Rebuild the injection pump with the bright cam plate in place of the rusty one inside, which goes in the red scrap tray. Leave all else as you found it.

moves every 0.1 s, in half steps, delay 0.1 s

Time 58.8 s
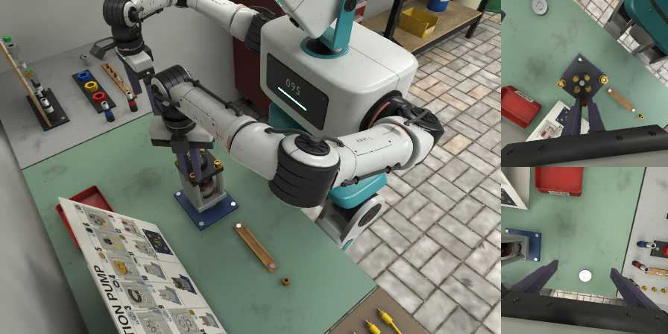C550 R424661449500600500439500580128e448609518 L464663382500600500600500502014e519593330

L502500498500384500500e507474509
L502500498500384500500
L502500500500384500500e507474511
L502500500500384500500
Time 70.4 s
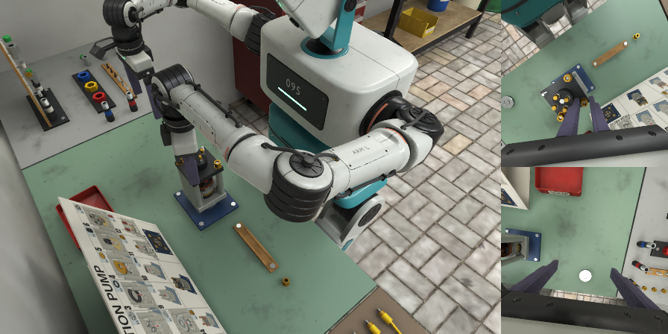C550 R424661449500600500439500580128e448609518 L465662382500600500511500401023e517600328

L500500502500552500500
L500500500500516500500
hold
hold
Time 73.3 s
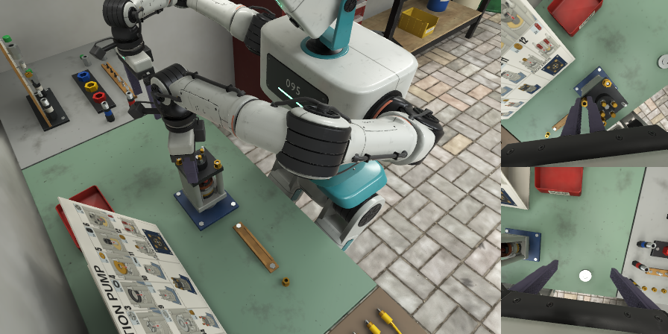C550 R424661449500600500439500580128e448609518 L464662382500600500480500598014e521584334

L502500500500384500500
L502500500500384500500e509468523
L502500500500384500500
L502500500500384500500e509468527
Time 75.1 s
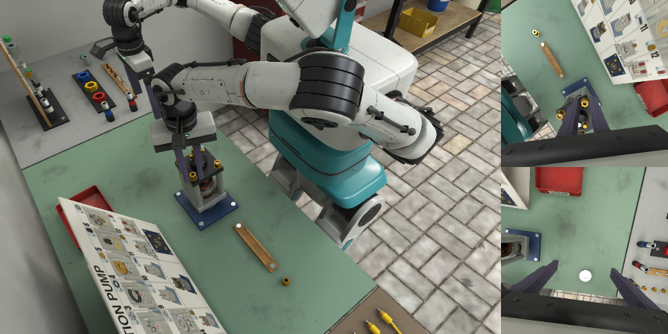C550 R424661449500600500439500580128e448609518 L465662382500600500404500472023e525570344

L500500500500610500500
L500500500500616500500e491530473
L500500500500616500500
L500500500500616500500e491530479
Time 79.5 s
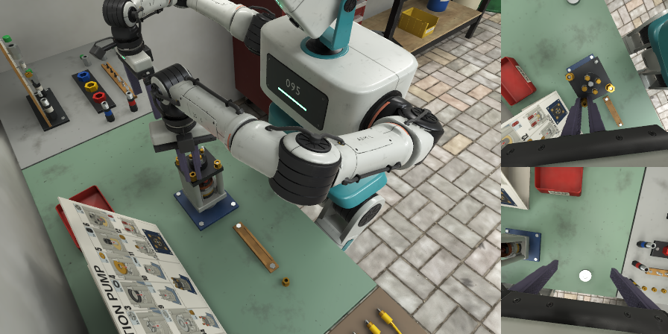C550 R424661449500600500439500580128e448609518 L464662382500600500592500538014e519592330

L502496498500388500500e507474509
L502496498500388498500
L502496498500388498500e508470513
L502496498500388500500
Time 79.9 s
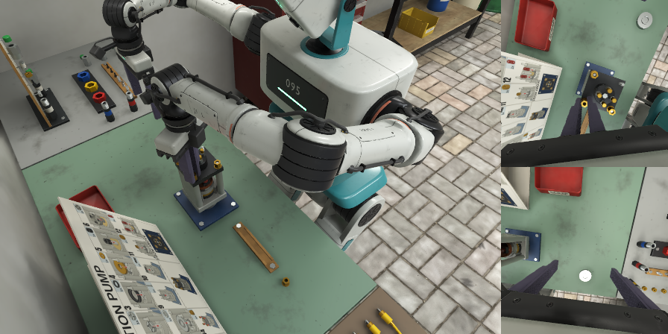C550 R424661449500600500439500580128e448609518 L464662382500600500533500594014e520587332

L504496501500388500500
L504496501500388498500e508470517
L504496501500388498500
L504494501500388500500
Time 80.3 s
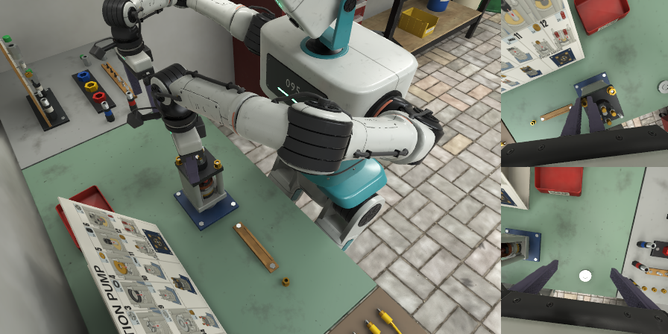C550 R424661448500600500439500580128e448608518 L464662382500600500452500588014e522581335

L502494500500390500500e509468523
L502500500500424500500
L500500500500470500500
L500500500
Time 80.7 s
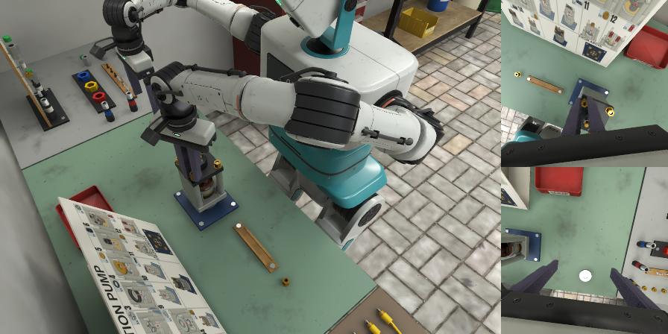C550 R424661449500600500439500580128e448608518 L465661382500600500405500532014e524575339

hold
hold
L502484498500502500500
L505464495500506500500
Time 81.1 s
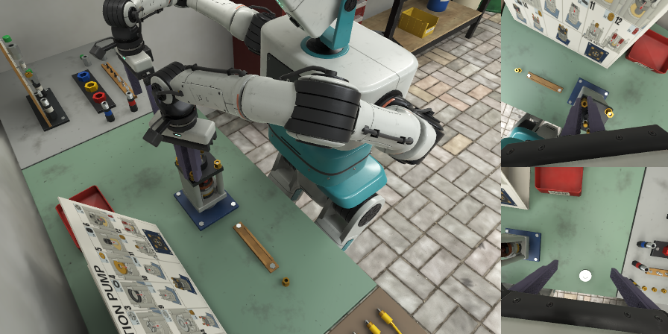C550 R424661449500600500439500580128e448608518 L465661382500600500405500530014e524575339

L516466472500514500500
L530482443500524500500
L543508417500534498500e551506432
L552530398500540498500e560518423
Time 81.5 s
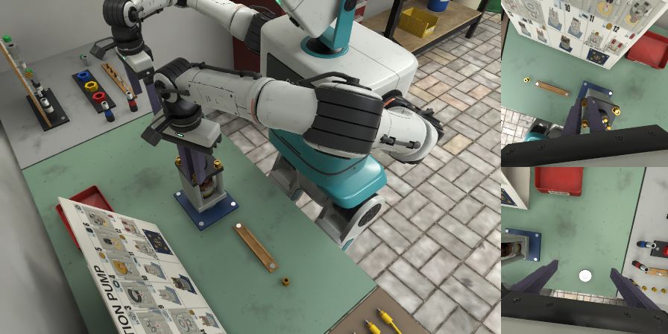C550 R424661449500600500439501580128e448608518 L469656373499600500410499543014e529574333

L554546392500542498500e563530419
L556556394498544500500e564538424
L554562398498544500500e563542432
L551564400498544500500e564546440
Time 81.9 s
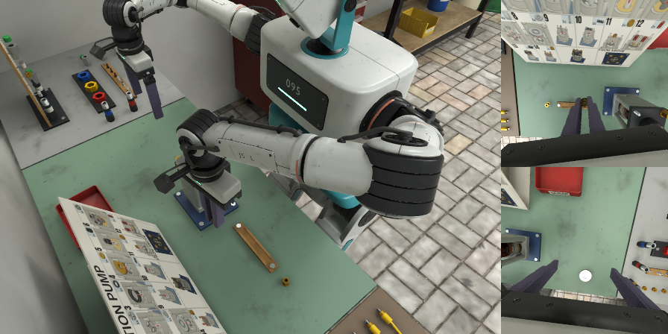C550 R424661448500600500439501580128e448609518 L481666350499600500428499570014e543580316

L551570404498544498500e562550446
L551576406498544498500e561552453
L546580409500542500500e558552461
L543586417500542500500
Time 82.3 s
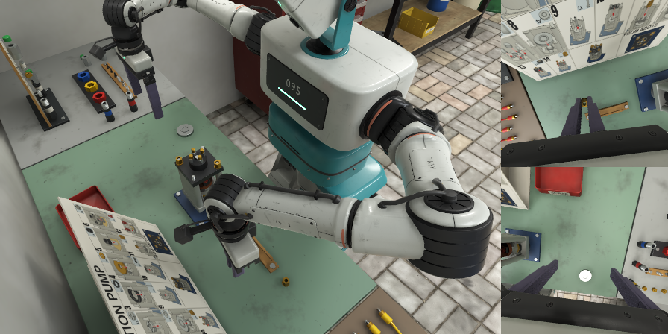C550 R424661449500600500439501580128e448609518 L492682329500600501455500589014e557591304

L532588438498536500500e534562474
L519584462498528500500e516556482
L506564485498516500500e497540492
L501542496e492520497
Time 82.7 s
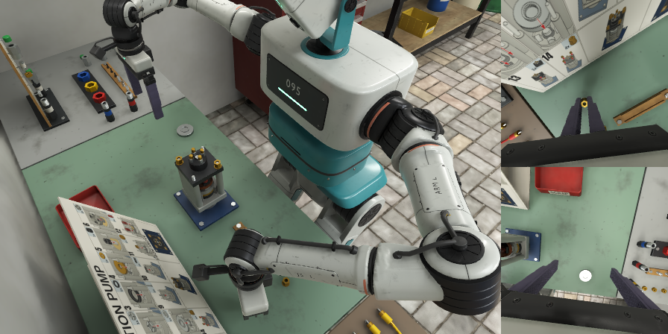C550 R424661449500600500439500580128e448609518 L499701318501600501477499597014e565603298

L500520500
L500506500
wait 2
L500500500500500500510
hold
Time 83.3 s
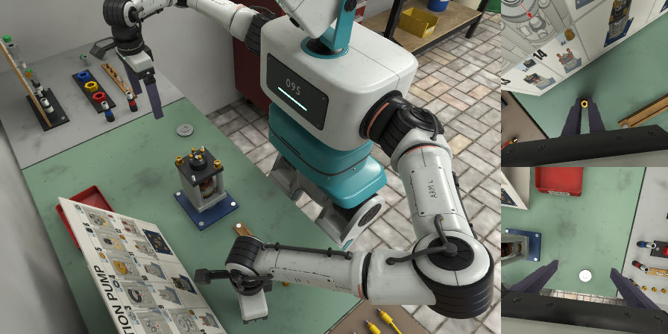C550 R424661449500600500439500580128e448609518 L498705317500600500478500598014e564606298

hold
hold
L500490500500504500500
L500466502500514500500
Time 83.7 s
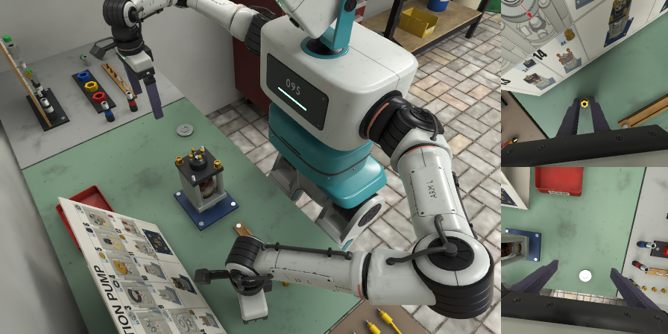C550 R424661449500600500439500580128e448609518 L498705317500600500478500598024e564606298

L495438507500536500500
L487414524500570500500
L476406541500596500500e486460512
L469412554500604500500e470462516
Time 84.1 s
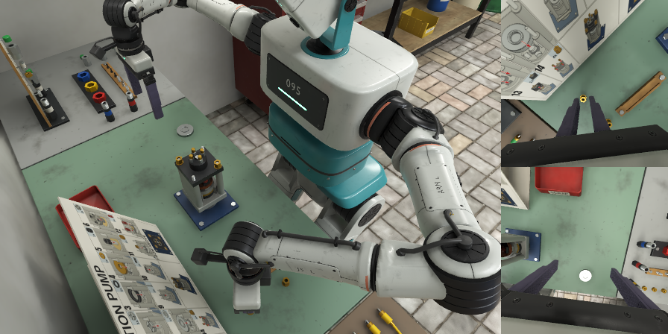C550 R424661448500600500439500580128e448609518 L497692320500600500507500600024e566602298

L463420564500606500500e457466521
L460428571500606498500e447470523
L456432577500606498500e440474528
L455438581500608500500e437478532
